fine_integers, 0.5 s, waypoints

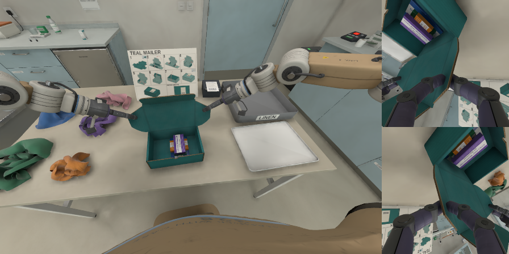R 486 -148 190, 25 69 -68, -66 63 40, 0, tips 0 -7 145, 0 7 146. L 491 154 190, 23 -70 -68, 67 62 -41, 0, tips 0 8 145, 0 -6 146. Base. Head -10 50. Camera 97 -13 560, 63 -11 -77, -17 -99 0
48627,-14842,18975,-7910,23689,8598,0,0,-690,14543,0,732,14640,49107,15417,18988,8103,23707,-8719,0,0,817,14487,0,-623,14595,0,0,0,-1730,8744

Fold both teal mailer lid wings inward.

45940,-11466,19147,-2184,24768,9953,0,0,846,13769,0,-1602,13404,46328,12144,19070,2555,24871,-10009,13,0,-577,13795,0,1636,13420,1,2,2,-1725,8744
